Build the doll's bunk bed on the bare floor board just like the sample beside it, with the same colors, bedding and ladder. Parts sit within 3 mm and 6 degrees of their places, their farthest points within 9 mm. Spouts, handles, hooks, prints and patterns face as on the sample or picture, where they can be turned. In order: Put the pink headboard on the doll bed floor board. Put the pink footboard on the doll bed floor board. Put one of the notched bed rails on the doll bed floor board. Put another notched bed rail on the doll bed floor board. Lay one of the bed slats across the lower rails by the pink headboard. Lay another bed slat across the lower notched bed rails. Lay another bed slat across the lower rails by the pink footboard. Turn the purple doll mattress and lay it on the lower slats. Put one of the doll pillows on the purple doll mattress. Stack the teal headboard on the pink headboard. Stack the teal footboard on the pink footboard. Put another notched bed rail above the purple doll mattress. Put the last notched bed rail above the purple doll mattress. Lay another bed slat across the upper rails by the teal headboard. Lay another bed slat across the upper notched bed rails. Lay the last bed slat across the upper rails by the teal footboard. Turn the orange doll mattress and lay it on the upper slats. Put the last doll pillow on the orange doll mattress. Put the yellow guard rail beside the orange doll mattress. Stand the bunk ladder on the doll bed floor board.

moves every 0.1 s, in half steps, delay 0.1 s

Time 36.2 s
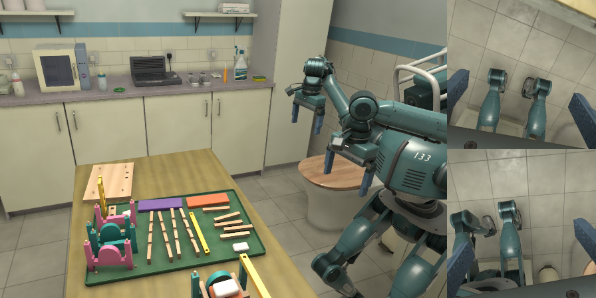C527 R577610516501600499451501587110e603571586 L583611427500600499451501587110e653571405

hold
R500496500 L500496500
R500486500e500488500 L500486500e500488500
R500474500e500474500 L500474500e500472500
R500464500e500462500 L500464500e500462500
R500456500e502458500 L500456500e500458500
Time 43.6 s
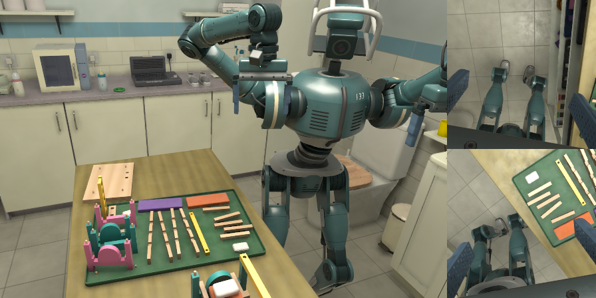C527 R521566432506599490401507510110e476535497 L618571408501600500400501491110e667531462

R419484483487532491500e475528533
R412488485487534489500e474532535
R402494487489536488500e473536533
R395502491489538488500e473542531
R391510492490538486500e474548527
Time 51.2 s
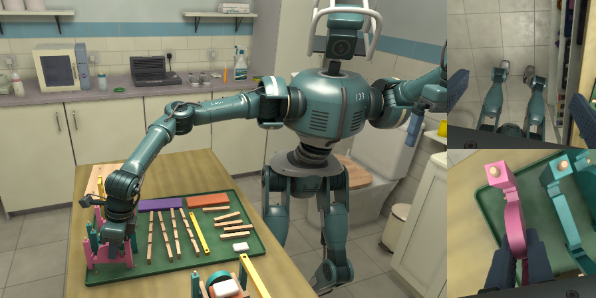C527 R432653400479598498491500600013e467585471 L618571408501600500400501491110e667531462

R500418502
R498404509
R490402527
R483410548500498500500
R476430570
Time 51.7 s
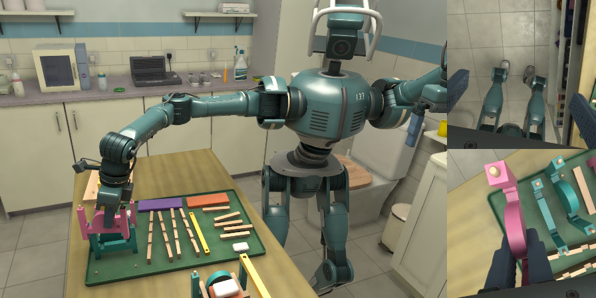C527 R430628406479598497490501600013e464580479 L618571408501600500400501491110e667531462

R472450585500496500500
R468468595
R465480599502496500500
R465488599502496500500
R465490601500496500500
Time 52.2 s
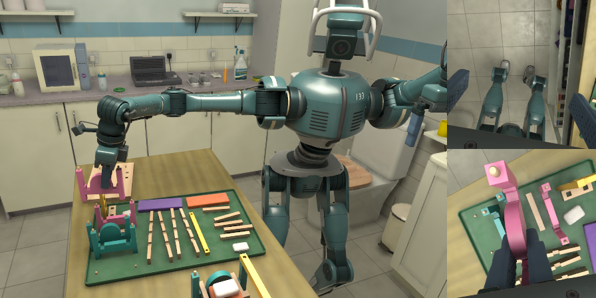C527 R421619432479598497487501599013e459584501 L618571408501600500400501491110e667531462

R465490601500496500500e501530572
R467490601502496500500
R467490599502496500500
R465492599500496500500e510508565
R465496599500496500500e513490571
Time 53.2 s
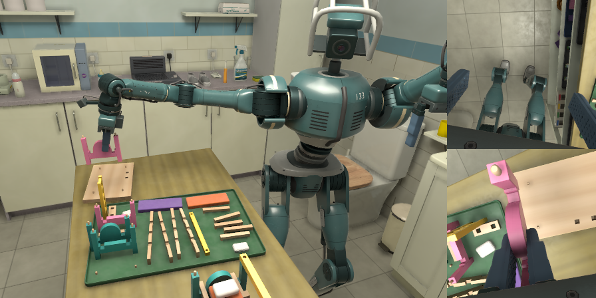C527 R403626483479598495480501598013e465590537 L618571408501600500400501491110e668531462

R492582518e511526518
R497580505
R500566502
R500550500
R500532500
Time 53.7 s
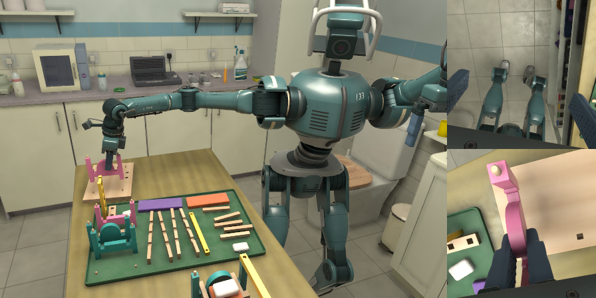C527 R402644485479598495479501598013e468595540 L618571408501600500400501491110e668531462

R500520500
R500510500
hold
hold
hold
R500506500
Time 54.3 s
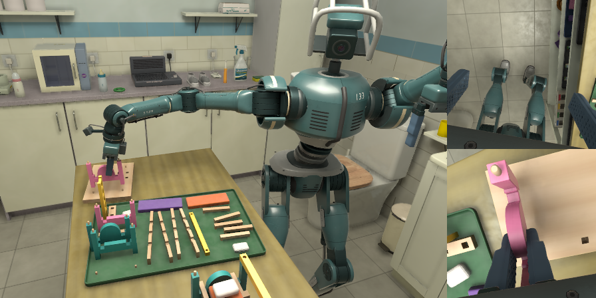C527 R402647485479598495479501598013e468595540 L618571408501600500400501491110e668531462

R500514498500498502500e502512500
R498518499499498504500
R498518499
R500514500
R500512500
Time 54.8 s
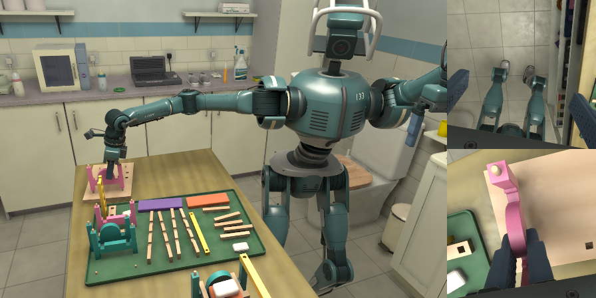C527 R402651485477597494479501598013e468597541 L618571408501600500400501491110e668531462

R500512500
R500514500
R500516500
R500518500
R500520500
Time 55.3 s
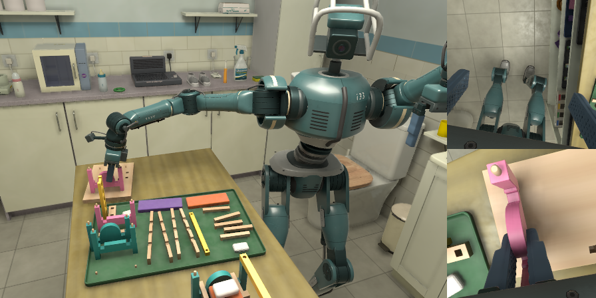C527 R402654485476597494479501598013e468598541 L618571408501600500400501491110e668531462

R500520500
hold
hold
R500510502
R500502502
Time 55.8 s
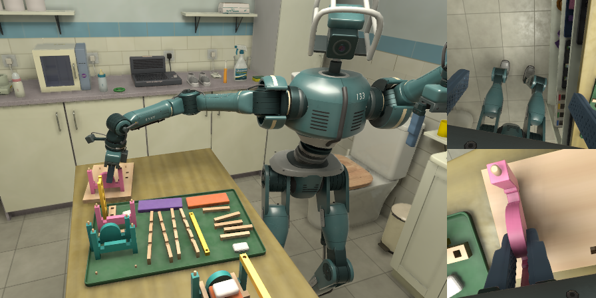C527 R402654485476597494479501598013e468597541 L618571408501600500400501491110e668531462

hold
hold
R502502500
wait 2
R500510500
R500520500e501512496
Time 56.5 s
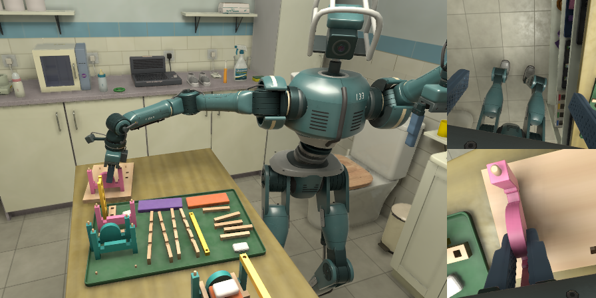C527 R402654485476597494479501598013e468597541 L618571408501600500400501491110e667531462

R500526500
R500532500
hold
hold
R500524502
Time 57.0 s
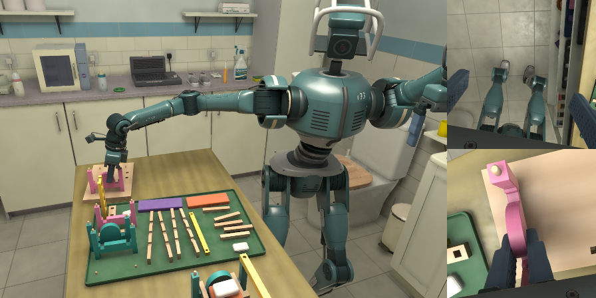C527 R402654485476597494479501598013e468598540 L619571408500600500400500491110e668531462

R500518502
R500510500
R500504500
hold
hold
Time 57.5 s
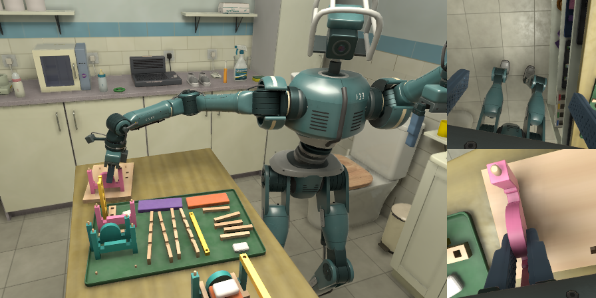C527 R402654485476597494479501598013e468598541 L618571408501600500400501491110e667531462

hold
R500504500500500498510
R500504500500500498508
R500502500
hold
R500492500
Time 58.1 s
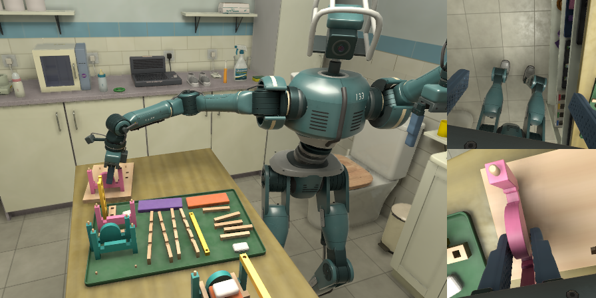C527 R402654485477597494479501598021e468598541 L618571408501600500400501491110e667531462

R500484500
R502472500
R502458500e498492500
R500448500e498492499
R500444498e498486499
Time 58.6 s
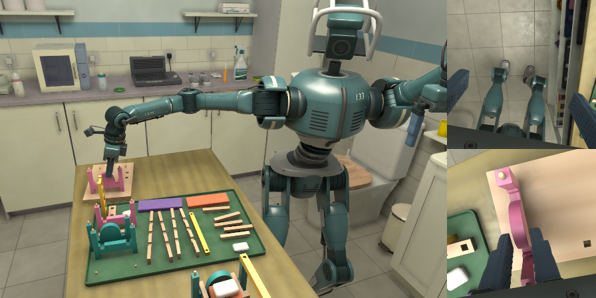C527 R402643485477597494479501598021e468596541 L618571408501600500400501491110e667531462

R504436493e495482495
R511420479501500498500e490480484
R520424458503498495504
R531442433502498493500
R539468416502500493503
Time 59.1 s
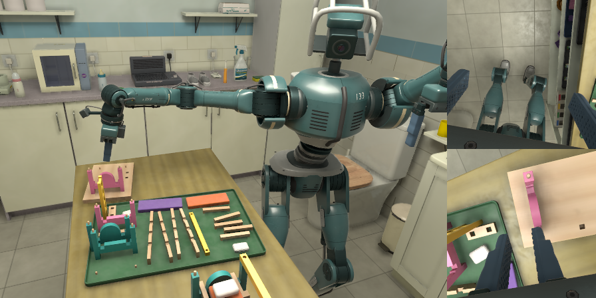C527 R406626476480598495478500597025e464590534 L618571408501600500400501491110e668531462

R543492407502500491500e479490439
R544506404502498491503e483498438
R544512404502498491500e484492434
R544516404502498491503e487488433
R544516404500498492500e491490432
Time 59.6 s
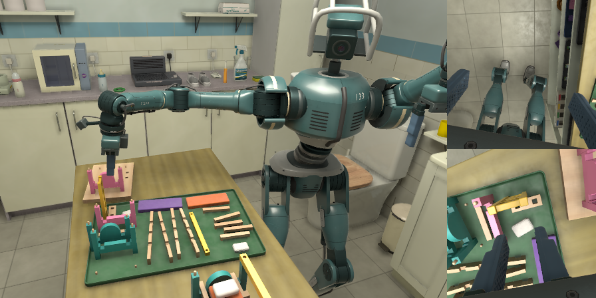C527 R419627449488599497476500597033e459587516 L618571408501600500400501491110e667531462

R543514407500500492503
R545514406502500491500
R544516404502498493503
R545516406500498494500
R540514414500498492500
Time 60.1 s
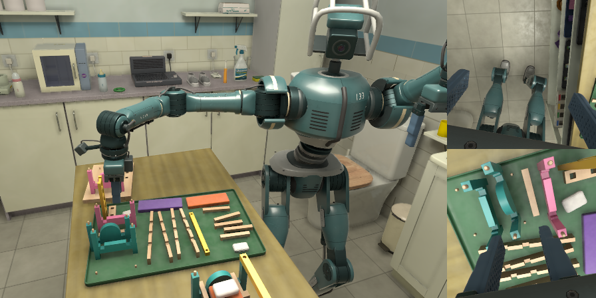C527 R432631423495600499476500597039e460583494 L618571408501600500400501491110e668531462

R535512423500498494500
R529510441501498496503
R519506462501500496500
R510502481
hold
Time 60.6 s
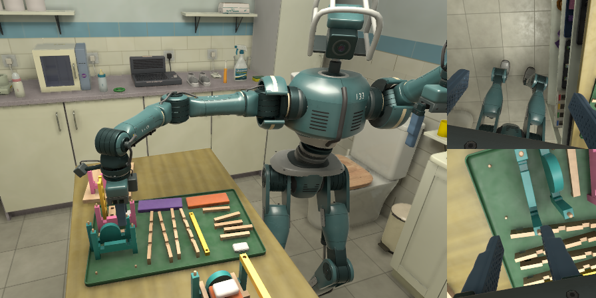C527 R438634409500600500475500597042e463582480 L618571408501600500400501491110e668531462

hold
hold
B496499500
B485496501
B471492502
B458488503
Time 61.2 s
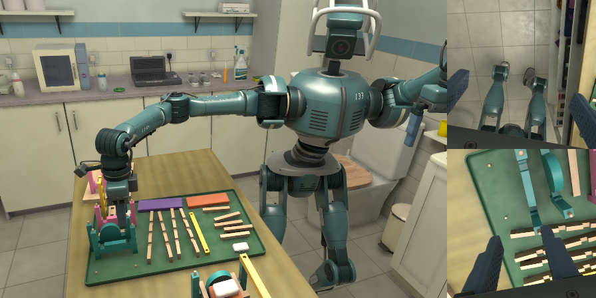C527 R437634412500600500475500597042e461582486 L617572411500600500400501491110e665531469

B450485504
B448485505
B451486504
B461489503
B473492502
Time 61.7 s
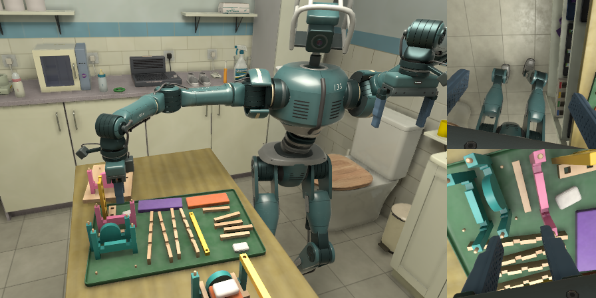C527 R428634437500600499474501596042e451582509 L608571438501600500401501489110e656531495

R501502496 B489497501
hold
hold
hold
hold
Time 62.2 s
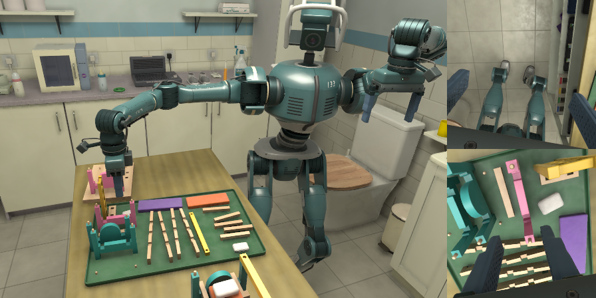C527 R427634440500600500473500596042e451582512 L607571442501600500401501489110e655531498

hold
hold
R500510500
R500518502
R501522504
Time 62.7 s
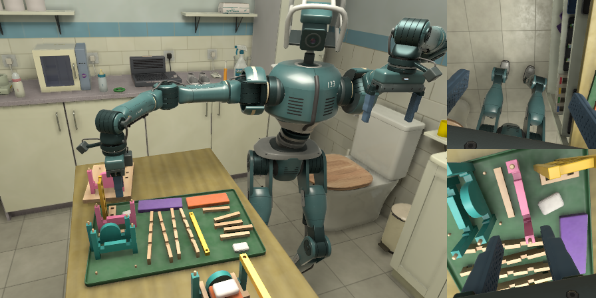C527 R427635440500600500473500596042e450582512 L607571442501600500401501489110e655531498

R501520504
R499512502
R498504500
hold
hold
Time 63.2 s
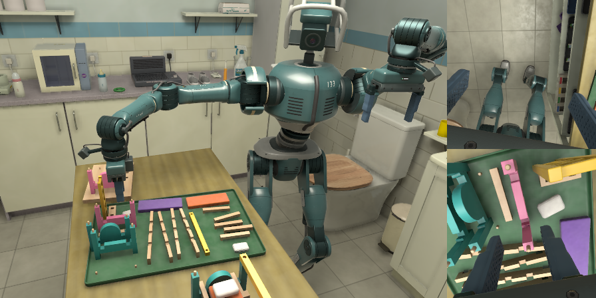C527 R427639441500600500473500596042e450583513 L607571442501600500401501489110e655531498

R499508502500500500484
R499518502500500500480
R499532502
R498544500
R498550500
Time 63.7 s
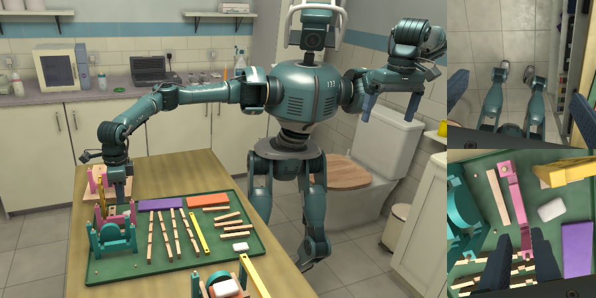C527 R426645441500600500473500596022e450584513 L607571442501600500401501489110e655531498

R500552500
R500552500
R500550500
R500540500
R500530500
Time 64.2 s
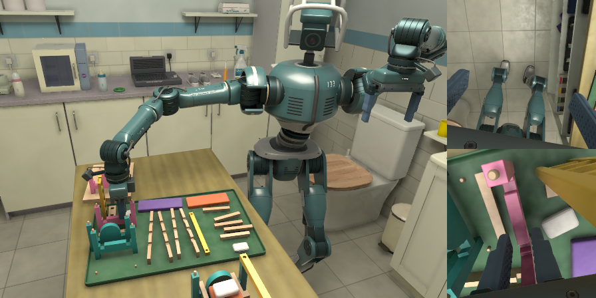C527 R426659442500600500473500596022e451587511 L607571442501600500401501489110e655531498

R500522500
R500516500
R500508500
hold
hold
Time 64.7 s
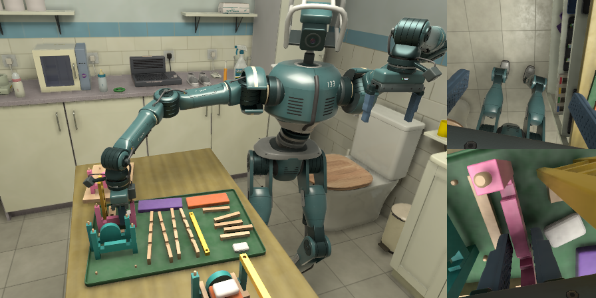C527 R426663442500600500473500596022e451588510 L607571442501600500401501489110e655531498

R500500500500500500478
hold
hold
hold
R500498500
R500488500
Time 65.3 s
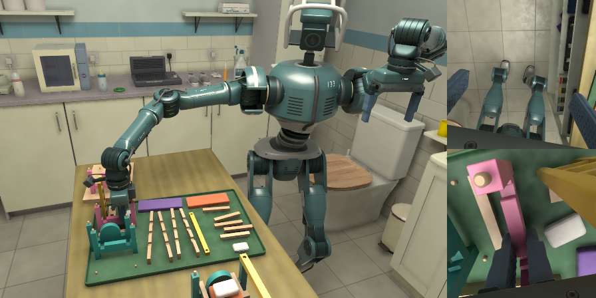C527 R426663442500600500473500596013e451588510 L607571442501600500401501489110e655531498

R500474500
R500456500
R500438500
R500418500
R502402500
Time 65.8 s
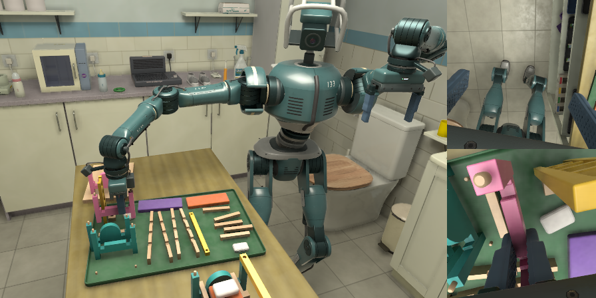C527 R426645441500600499473501596013e450585512 L607571442501600500401501489110e655531498

R500394500
R499392502
R498394507
R494400518
R485424547
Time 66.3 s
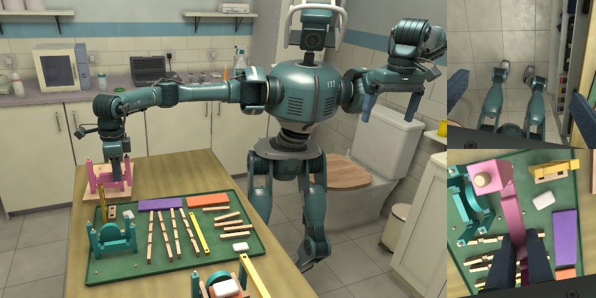C527 R425617444500600499473501596013e450580513 L607571442501600500401501489110e655531498

R473454575
R467492591500502500500
R464522597
R466538595500502500500e489526587 Le500500500
R468542595
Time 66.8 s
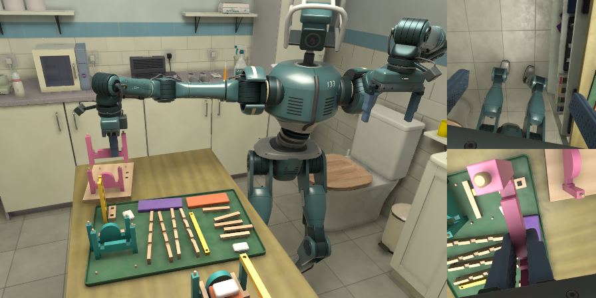C527 R417617468499600499475501597013e446584534 L607571442501600500401501489110e655531498

R469542590501502498500
R465544593502504500500
R466544595
R468544595500502500500
R467542593
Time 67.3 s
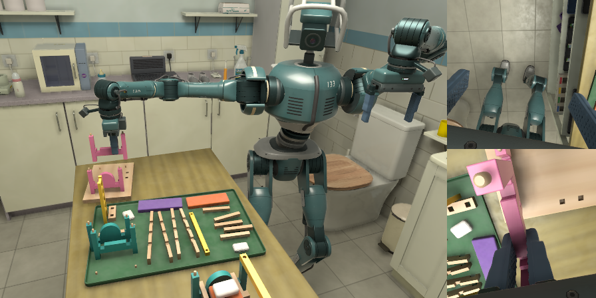C527 R407631496500600499477501597013e447589556 L607571443501600500401501489110e655531498

R467542593500502500500
R468542595
R467542593500502500500e521516550
R468542586
R472542577500502500500
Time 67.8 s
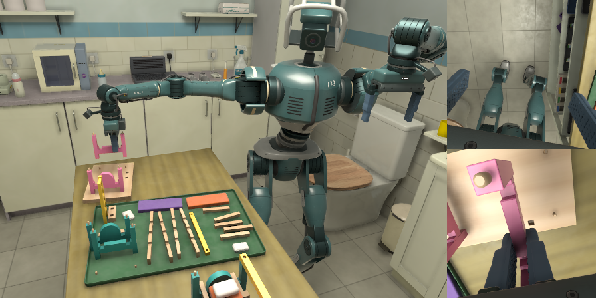C527 R398642519500600499478501598013e453592571 L607571443501600500401501489110e655531498

R481540556
R489538532
R495528512
R499518502e502514500
R502510500e500510498
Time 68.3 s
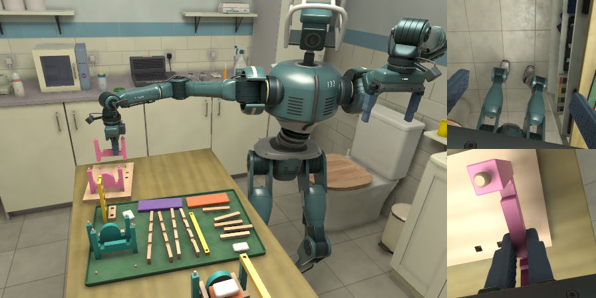C527 R395651527500600499479501598013e455594574 L607571442501600500401501489110e655531498

hold
hold
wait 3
R500498498
hold
hold
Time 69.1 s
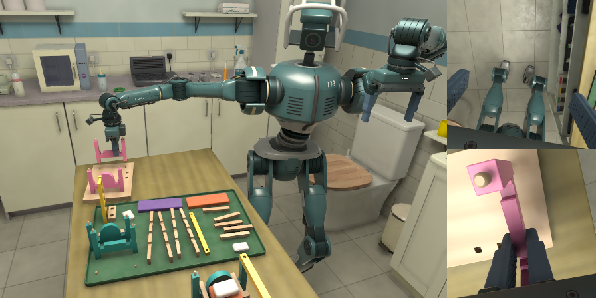C527 R396651527500600499479501598013e455595574 L607571442501600500401501489110e655531498

hold
R500508500
R500518500
R500522500
R498522500500500502500
R498518500
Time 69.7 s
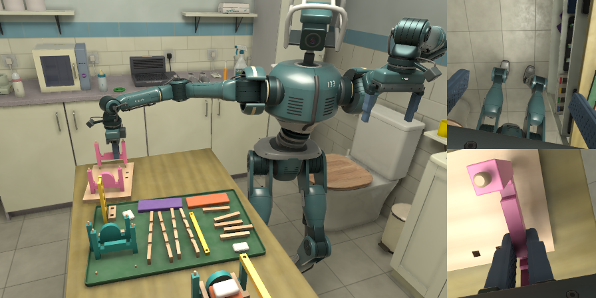C527 R395655527500600499479501598013e455596574 L607571442501600500401501489110e655531498

R500514500
R500512500
R500512500
R500516500
R500518500
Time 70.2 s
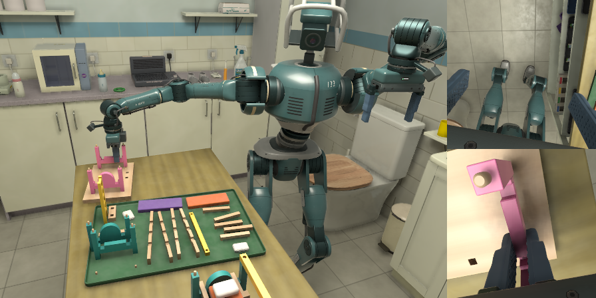C527 R395658527499600500479500598013e454596573 L607571442501600500401501489110e655531498

R500518500
R500516500
R500518500
R500516500
R500510500e503510503
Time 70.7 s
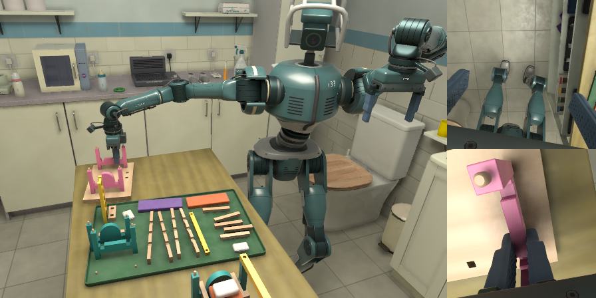C527 R395659527500600499479500598013e454596573 L607571443500600500401500489110e655531498

R500504500
R500502500
hold
hold
R500502500500500500510
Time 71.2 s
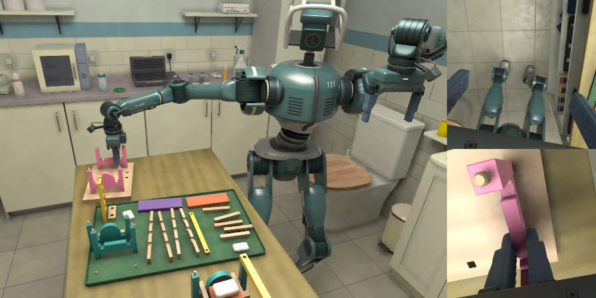C527 R395659527499600499479500598013e455597573 L607571442501600500401501489110e655531498

R500502500500500500508
hold
hold
R500498500
R500488500
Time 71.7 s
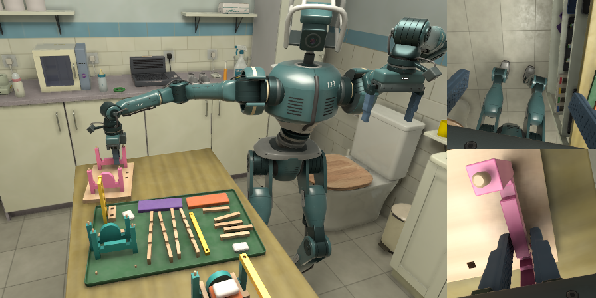C527 R395659527499600499479500598021e455597573 L607571442501600500401501489110e655531498

R500476500
R502462500
R502450500
R500432500e499482502
R501416498e498480500
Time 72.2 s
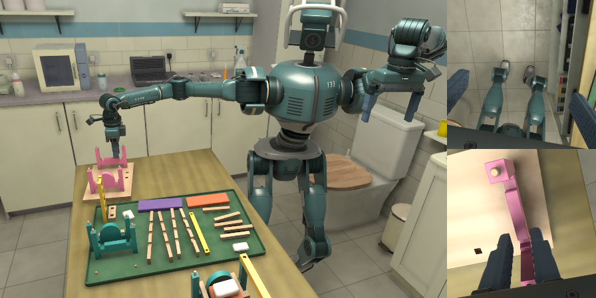C527 R395647527499600499479501598021e454593574 L607571442501600500401501489110e655531498

R507408488500506500500
R517408475500512500503e492454494
R533430449500520500500e491456488
R548460426500530500500e491464482 Le500498500
R555492414500536500500e487480474
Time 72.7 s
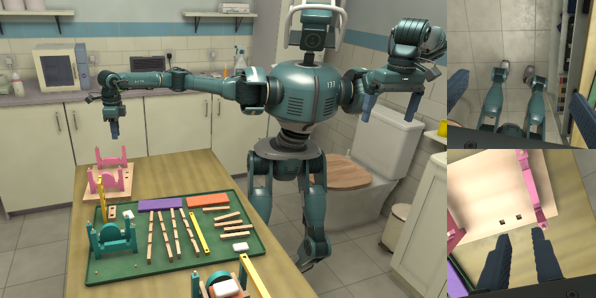C527 R403626516499600499495501600024e453583572 L607571443501600500401501489110e655531498

R557516414502536500504
R557526414500536498500
R557528414498538500500
R557528414500538500500
R555528414500536500504e483508447
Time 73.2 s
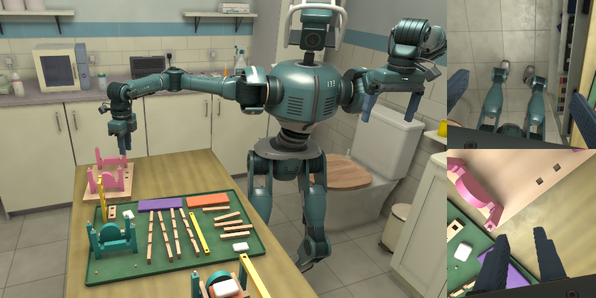C527 R419633492500600500530500596028e449582561 L607571443501600500401501489110e655531498

R555530414500536500500
R556530412498538500500
R557530414498538500500
R557528414500536498504
R555528414500536498500
